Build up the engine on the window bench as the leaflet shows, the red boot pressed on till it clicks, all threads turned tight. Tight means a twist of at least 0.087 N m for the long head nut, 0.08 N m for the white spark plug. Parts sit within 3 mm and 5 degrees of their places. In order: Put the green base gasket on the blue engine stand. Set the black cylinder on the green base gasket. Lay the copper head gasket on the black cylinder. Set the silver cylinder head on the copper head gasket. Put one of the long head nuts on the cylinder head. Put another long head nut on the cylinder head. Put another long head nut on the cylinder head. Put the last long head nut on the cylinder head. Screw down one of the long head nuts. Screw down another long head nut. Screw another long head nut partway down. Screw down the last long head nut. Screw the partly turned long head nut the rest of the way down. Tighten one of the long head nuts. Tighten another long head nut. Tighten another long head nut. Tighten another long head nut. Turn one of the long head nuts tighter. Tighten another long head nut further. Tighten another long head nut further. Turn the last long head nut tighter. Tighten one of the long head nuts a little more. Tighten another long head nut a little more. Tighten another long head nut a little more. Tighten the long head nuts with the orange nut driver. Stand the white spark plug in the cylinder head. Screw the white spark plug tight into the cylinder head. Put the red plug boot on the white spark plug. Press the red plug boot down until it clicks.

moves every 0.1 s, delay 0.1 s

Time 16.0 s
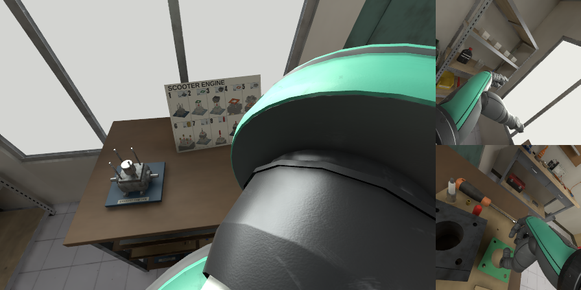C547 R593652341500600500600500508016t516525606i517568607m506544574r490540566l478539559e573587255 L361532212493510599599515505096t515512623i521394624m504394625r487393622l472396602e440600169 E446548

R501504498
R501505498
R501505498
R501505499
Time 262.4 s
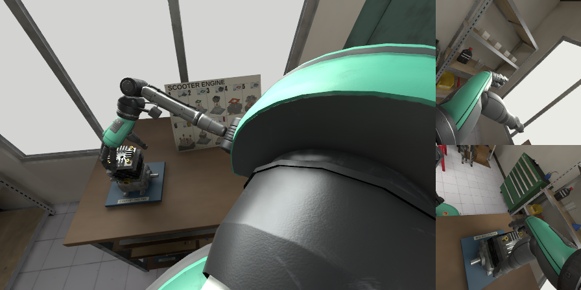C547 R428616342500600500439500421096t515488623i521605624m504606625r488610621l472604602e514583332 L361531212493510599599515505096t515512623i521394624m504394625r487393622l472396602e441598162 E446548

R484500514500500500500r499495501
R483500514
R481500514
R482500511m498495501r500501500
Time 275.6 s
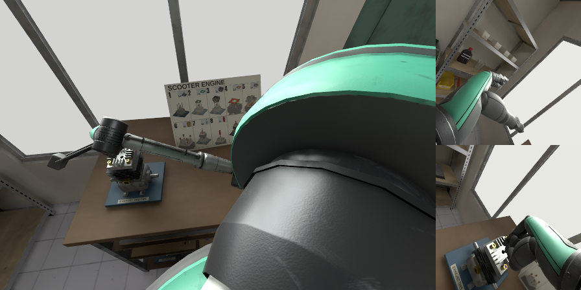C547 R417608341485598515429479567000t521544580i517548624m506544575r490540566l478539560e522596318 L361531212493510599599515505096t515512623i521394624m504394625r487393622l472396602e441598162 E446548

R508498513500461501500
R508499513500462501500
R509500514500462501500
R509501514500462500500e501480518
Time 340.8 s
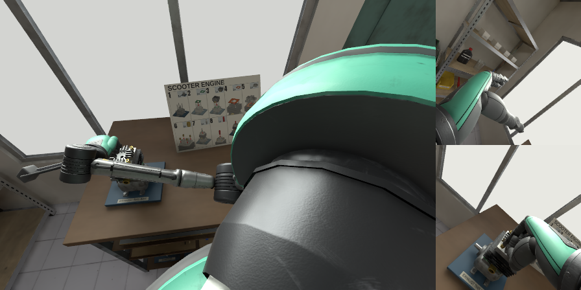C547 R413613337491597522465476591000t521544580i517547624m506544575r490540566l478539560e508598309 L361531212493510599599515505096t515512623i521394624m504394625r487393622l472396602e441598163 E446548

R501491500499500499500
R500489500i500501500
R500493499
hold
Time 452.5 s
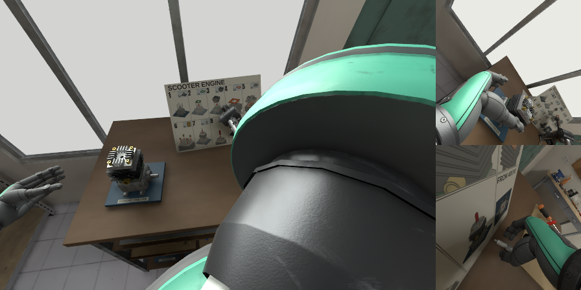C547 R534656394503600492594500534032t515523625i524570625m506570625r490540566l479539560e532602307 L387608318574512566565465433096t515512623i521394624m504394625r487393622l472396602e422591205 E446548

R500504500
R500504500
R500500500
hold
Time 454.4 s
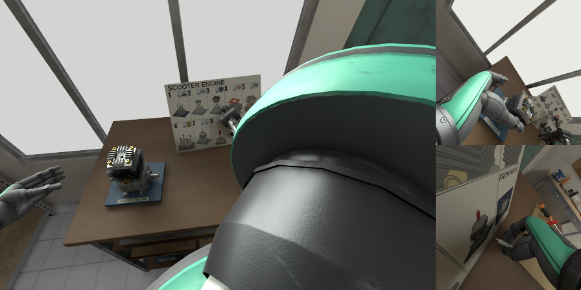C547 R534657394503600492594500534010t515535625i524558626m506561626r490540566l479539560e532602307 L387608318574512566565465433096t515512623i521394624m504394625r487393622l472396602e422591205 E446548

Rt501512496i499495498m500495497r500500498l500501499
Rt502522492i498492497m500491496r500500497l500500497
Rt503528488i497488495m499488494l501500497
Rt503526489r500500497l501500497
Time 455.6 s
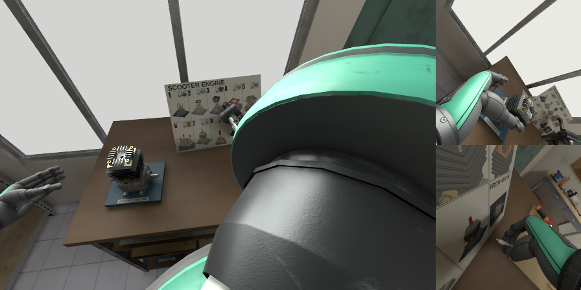C547 R534651393503600492594500534006t515537624i523557625m505560625r490540559l479540553e533602306 L387608318574512566565465433096t515512623i521394624m504394625r487393622l472396602e422591205 E446548

R503488492
R502493496r500501499l500501499
hold
hold
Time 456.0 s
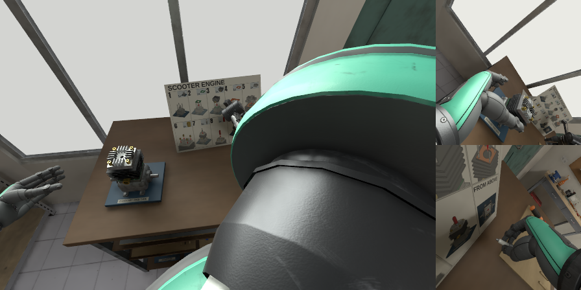C547 R535646390503600492594500534006t515537624i523557625m505560625r490541557l478541552e535603303 L387608318574512566565465433096t515512623i521394624m504394625r487393622l472396602e421591205 E446548

Rr499501499
hold
R498498499501499501500
R495495499502496503500
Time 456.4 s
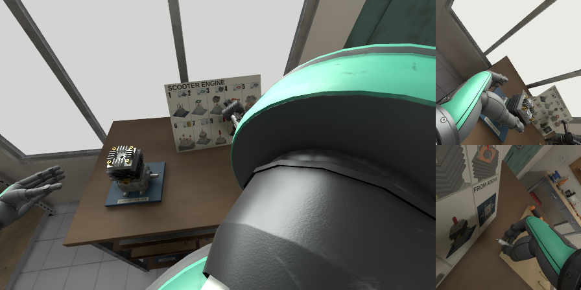C547 R535646390503600492594500534006t515537624i523557625m505560625r490542556l478542551e535603303 L387608318574512566565465433096t515512623i521394624m504394625r487393622l472396602e422591205 E446548

R492493498503492505500
R490490497505489507500
R489488497506487509500e516502483
R488487496506486510500e524500486
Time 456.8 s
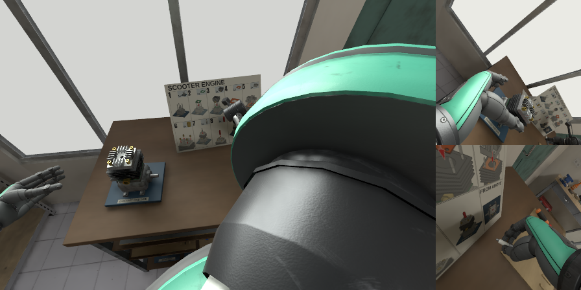C547 R531643389494600497588506546006t515537624i523557625m505560625r490542556l478542551e537604298 L387608318574512566565465433096t515512623i521394624m504394625r487393622l472396602e422591205 E446548

R486487496506486510500e521500486
R486487497506486510500e517500485
R486487497506485510500e522496488
R486488497506485510500e523495488
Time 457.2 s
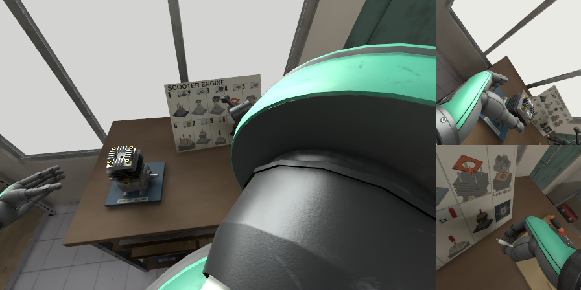C547 R524638388480598503575514565006t515537624i523557625m505560625r490542556l478542551e545604292 L387608318574512566565465433096t515512623i521394624m504394625r487393622l472396602e421591205 E446548

R486488496506485510500t502524490r500501500
R487489496506486510500
R486489496506486510500e516496488
R486489496506485510500e524491492
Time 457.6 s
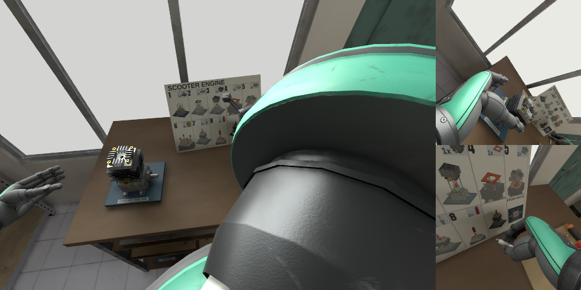C547 R518633386464593505556517581006t515537624i523557625m505560625r490543556l478542551e553603287 L387608318574512566565465433096t515512623i521394624m504394625r487393622l472396602e421591205 E446548

R486489496506485510500e522491492
R486490495506486510500
R484490494505486511500
R480489493503486512500
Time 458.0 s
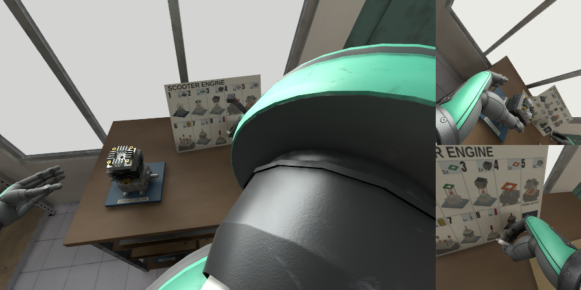C547 R511628383450586503535517592006t514537624i523557625m505560625r490543556l478542551e561600283 L386608318574512566565465433096t515512623i521394624m504394625r487393622l472396602e421591205 E446548

R476487492501487512500
R473486491498487513500
R471486489497487513500
R470487488497487513500
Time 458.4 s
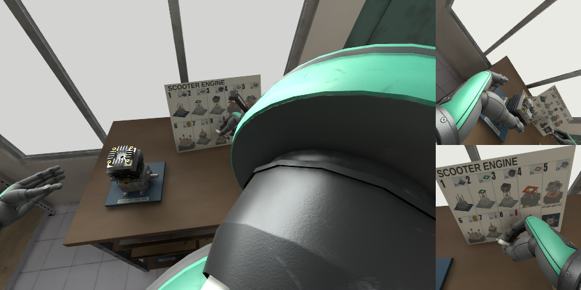C547 R499623379435575491512522597006t514537624i523557625m505560625r490543556l478542551e563599283 L387608318574512566565465433096t515512623i521394624m504394625r487393622l472396602e422591205 E446548

R469488487497487514500
R469489486497487514500
R469490486497487513500
R469490486497488513500
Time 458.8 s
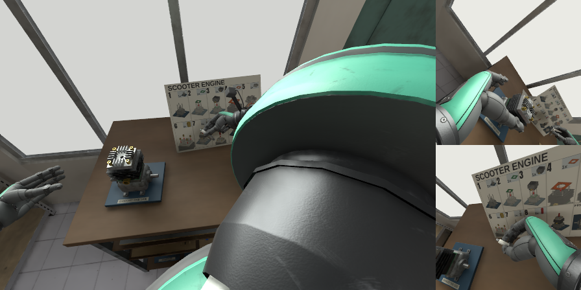C547 R485617372425560474488526596006t514537624i523557625m505560625r490543556l478542551e562599286 L387608318574512566565465433096t515512623i521394624m504394625r487393622l472396602e422591205 E446548

R469490486496488513500
R468490485496487513500
R468490485497487513500
R468491485497487514500
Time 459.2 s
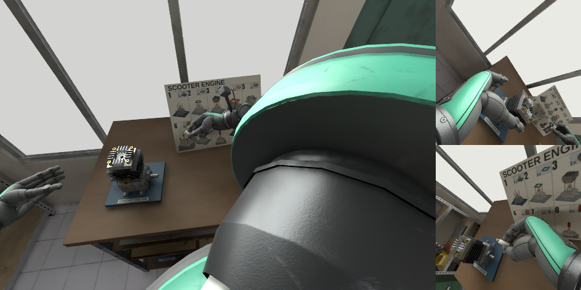C547 R472612365421543456465527590006t514537624i523557625m505560625r490543556l478542551e557601289 L387608318574512566565465433096t515512623i521394624m504394625r487393622l472396602e422591205 E446548

R468491485497487514500
R468490486497488513500
R467490487497488513500
R466491487497487513500
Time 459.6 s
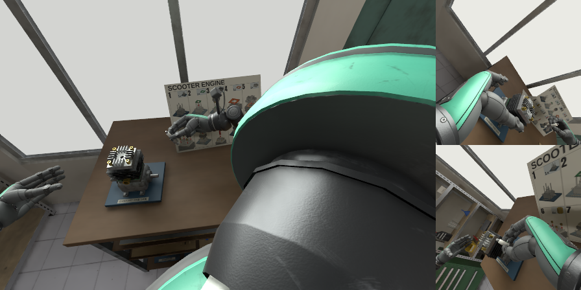C547 R458607358424525440444521580006t514537624i523557625m505560625r490543556l478542551e549603293 L387608318574512566565465433096t515512623i521394624m504394625r487393622l472396602e422591205 E446548

R463490488496487513500
R459489490496488513500
R454488491496488513500
R450487493495488513500
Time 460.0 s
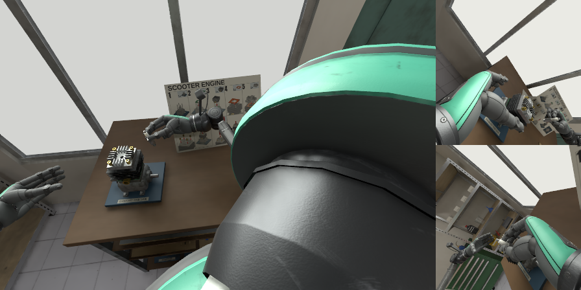C547 R441602353434507425426512566006t514537624i523557625m505560625r490543556l478542551e536604299 L387608318574512566565465433096t515512623i521394624m504394625r487393622l472396602e422591205 E446548

R452490493496490512500e463492521
R459497491497492509500e471492515
R471505490498495506500e481495508
R484510489e494498502
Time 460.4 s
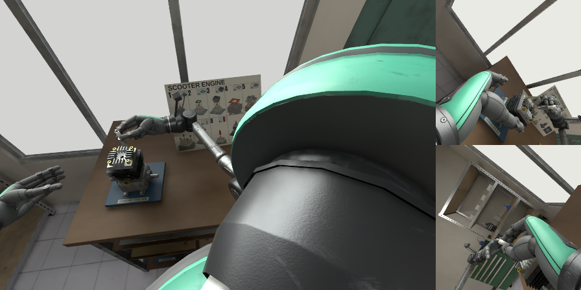C547 R423598349446492416416503554006t514537624i523557625m505560625r490543556l478542551e520601307 L387608318574512566565465433096t515512623i521394624m504394625r487393622l472396602e422591205 E446548

R493510491e503500500
hold
hold
hold
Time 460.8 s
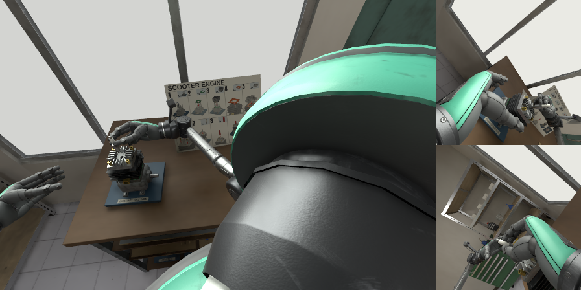C547 R420601346446491416416502554006t514537624i523557625m505560625r490543556l478542551e519600308 L386608318574512566565465433096t515512623i521394624m504394625r487393622l472396602e421591205 E446548

hold
R500501500
R500503499499500500500
R500505499
R500506499
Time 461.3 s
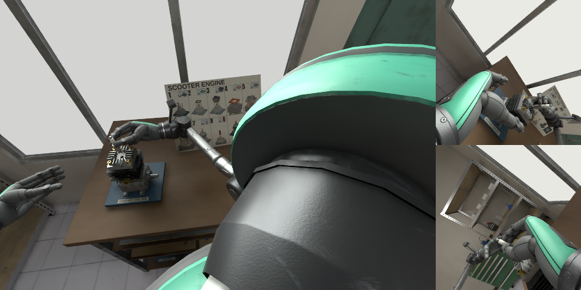C547 R420602346446491416416503554006t514537624i523557625m505560625r490543556l478542551e519600308 L387608318574512566565465433096t515512623i521394624m504394625r487393622l472396602e422591205 E446548

R499505499
R499505499499500499500
R500506499
R500506499
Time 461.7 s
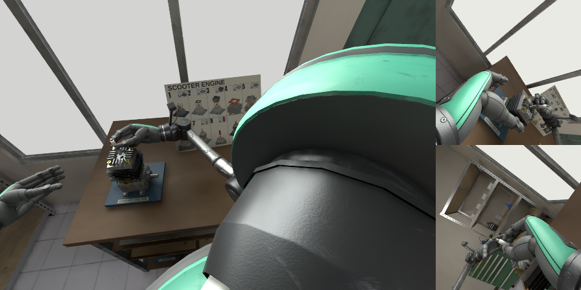C547 R420605346446490416416503554006t514537624i523557625m505560625r490543556l478542551e518600308 L387608318574512566565465433096t515512623i521394624m504394625r487393622l472396602e422591205 E446548

R500499499
hold
Rt504524490i498487495m500488494
hold
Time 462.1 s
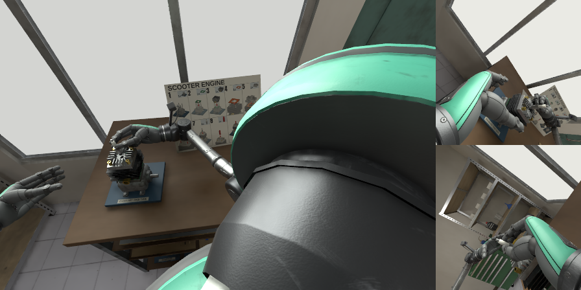C547 R420605346446491416416504554006t514537624i523557625m505560625r490543556l478542551e518600308 L387608318574512566565465433096t515512623i521394624m504394625r487393622l472396602e421591205 E446548

hold
hold
R503489504
R508479508501500500500
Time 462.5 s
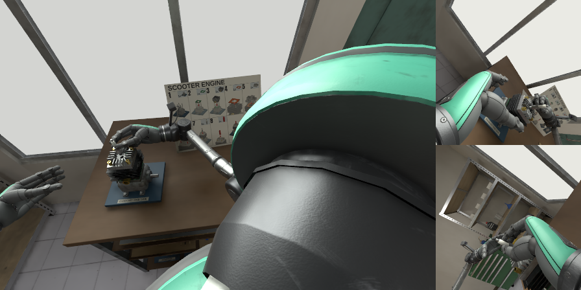C547 R420605346446490416416504554006t515537624i524556625m506560625r490543556l478542551e518600308 L387608318574512566565465433096t515512623i521394624m504394625r487393622l472396602e422591205 E446548

R514481510505500497500
R520490509509500494500
R524499507513500492500
R525505506515500491500
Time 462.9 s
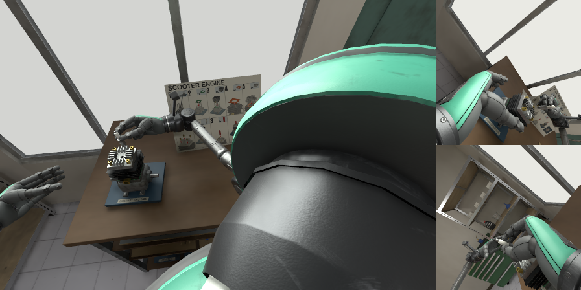C547 R425599349446499416416504554006t515537624i524556625m506560625r490543556l478542551e524600311 L387608318574512566565465433096t515512623i521394624m504394625r487393622l472396602e422591205 E446548

R525507505515500490500
R524508505516500490500
R524509505516500490500
R523510504515500490500
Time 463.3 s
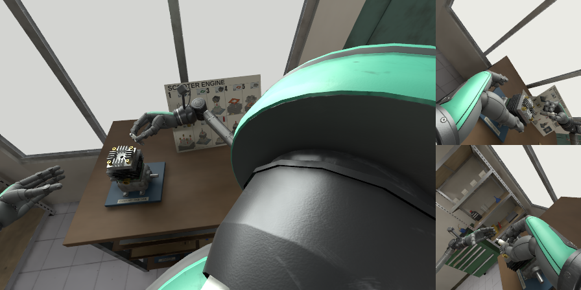C547 R436603352448526419417503555006t515537624i524556625m506560625r490543556l478542551e535598313 L387608318574512566565465433096t515512623i521394624m504394625r487393622l472396602e422591205 E446548

R522510504515500490500
R522511504516500490500
R523514505516500490500
R523517505516500489500
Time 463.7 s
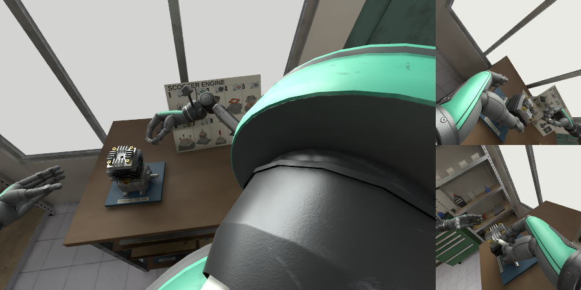C547 R446609354453552428417502556006t515537624i524556625m506560625r490543556l478542551e545596314 L387608318574512566565465433096t515512623i521394624m504394625r487393622l472396602e422591205 E446548

R523520505515500489500
R522522505515499490500
R522524505516499490500
R521525504516500490500
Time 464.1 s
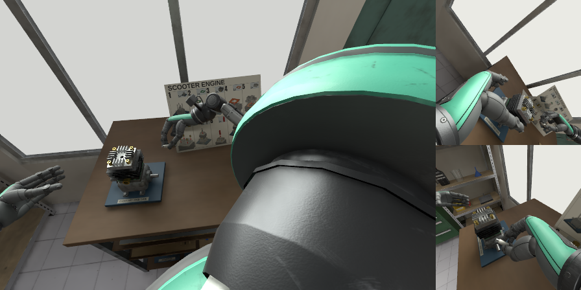C547 R456618357463573443417502556006t515537624i524556625m506560625r490543556l478542551e554594314 L387608318574512566565465433096t515512623i521394624m504394625r487393622l472396602e422591205 E446548

R521525504515500490500
R520525504515500489500
R520526504516500489500
R520526504516500490500
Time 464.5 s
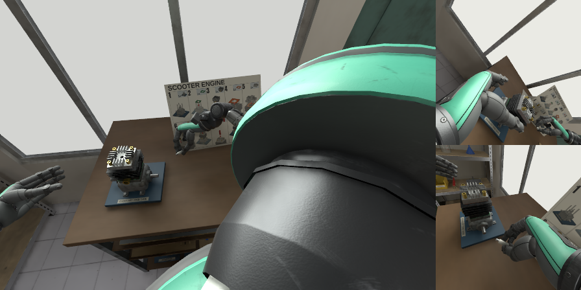C547 R466630360476589462417501556006t515537624i524556625m506560625r490543556l478542551e562592311 L387608318574512566565465433096t515512623i521394624m504394625r487393622l472396602e422591205 E446548

R520526504516500490500
R519527504515500490500
R515530503511500493500
R510531501507500495500
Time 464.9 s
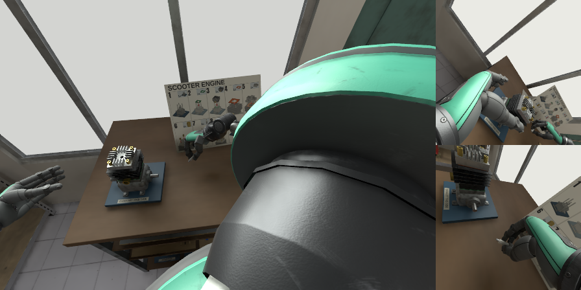C547 R475642363490598484417500556006t515537624i524556625m506560625r490543556l478542551e567591306 L387608318574512566565465433096t515512623i521394624m504394625r487393622l472396602e422591205 E446548

R504527501
R501520500
R500510500
hold
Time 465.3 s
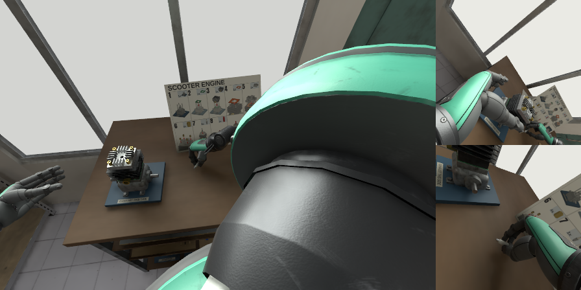C547 R478654363494599490417500556006t515537624i524556625m506560625r490543556l478542551e566592304 L387608318574512566565465433096t515512623i521394624m504394625r487393622l472396602e422591205 E446548

R500500500501501500500
hold
hold
hold
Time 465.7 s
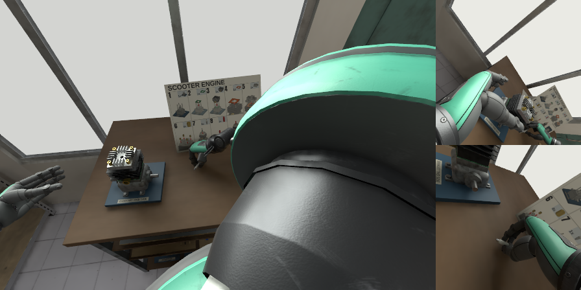C547 R478655363494599491418500557006t515537624i524556625m506560625r490543556l478542551e566593303 L387608318574512566565465433096t515512623i521394624m504394625r487393622l472396602e422591205 E446548

R500500501
R500501501
R501502501
R501503500
R500503500
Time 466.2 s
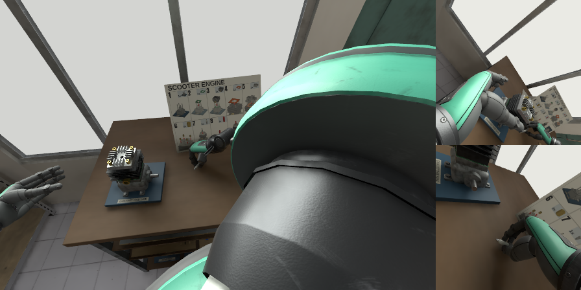C547 R478655364494599491418500557006t515537624i524556625m506560625r490543556l478542551e566593303 L387608318574512566565465433096t515512623i521394624m504394625r487393622l472396602e422591205 E446548

R500503500
R500503500
R500503500
R500502500
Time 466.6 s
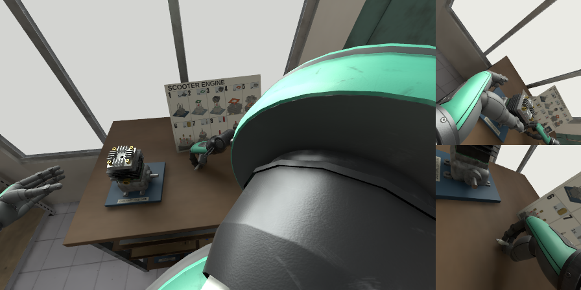C547 R478657364494599491418500557006t515537624i524556625m506560625r490543556l478542551e565593303 L387608318574512566565465433096t515512623i521394624m504394625r487393622l472396602e422591205 E446548

R500502499
R500503499
R500503500
R500502500
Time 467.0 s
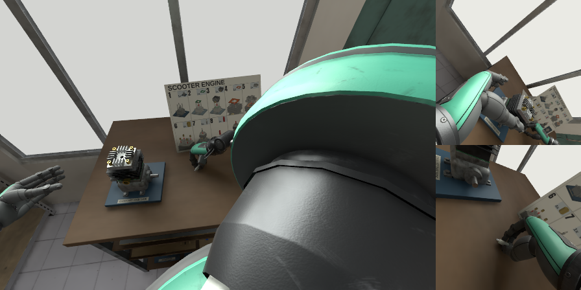C547 R478658364494599491418500557006t515537624i524556625m506560625r490543556l478542551e565593303 L387608318574512566565465433096t515512623i521394624m504394625r487393622l472396602e422591205 E446548

R500502500
hold
R500500500
hold
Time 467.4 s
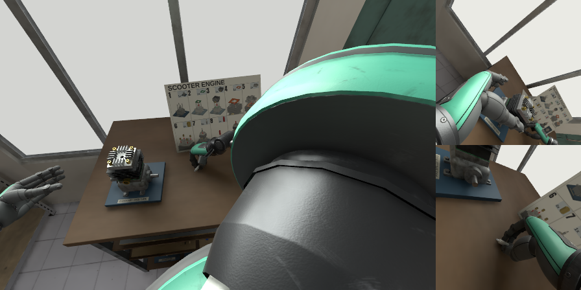C547 R478659364494599491418500557006t515537624i524556625m506560624r490543556l478542551e565593303 L387608318574512566565465433096t515512623i521394624m504394625r487393622l472396602e422591205 E446548

R500500500
hold
hold
hold
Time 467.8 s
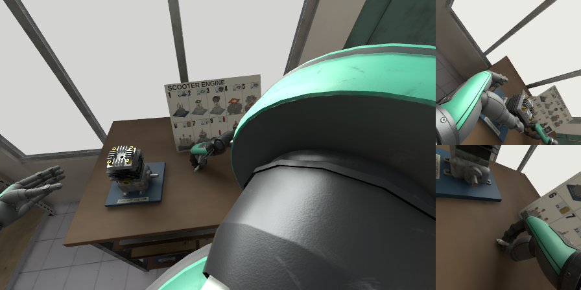C547 R478659364494599491418500557006t515537624i524556625m506560624r490543556l478542551e565593303 L387608318574512566565465433096t515512623i521394624m504394625r487393622l472396602e422591205 E446548

Rt502516495i498491497m500493497
Rt500504499i500498499m500498499
Rt500499500i500501500m500501500
Rt500499500i500502500m500502500
Rt500499500i500502500m500502500
